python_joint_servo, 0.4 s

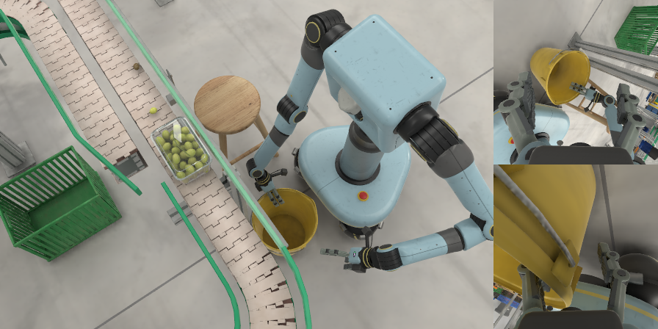R joints 32 -4 26 26 -57 0, 368 -93 200, -19 43 -88, -30 -88 -36, 61. L joints -14 48 117 67 -46 50, 401 293 511, 45 -50 -74, 50 -55 67, 104. Torso joints 172. Camera 760 459 2064, -18 -37 -91, -83 55 -6
right.servo_j([0.559, -0.078, 0.445, 0.449, -0.997, 0.007])
right.gripper.move(0.061)
left.servo_j([-0.247, 0.832, 2.046, 1.173, -0.798, 0.865])
left.gripper.move(0.104)
torso.move(0.172)

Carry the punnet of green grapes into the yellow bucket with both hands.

right.servo_j([0.603, -0.077, 0.314, 0.472, -0.936, -0.027])
left.servo_j([-0.242, 0.804, 2.026, 1.169, -0.830, 0.850])
torso.move(0.196)
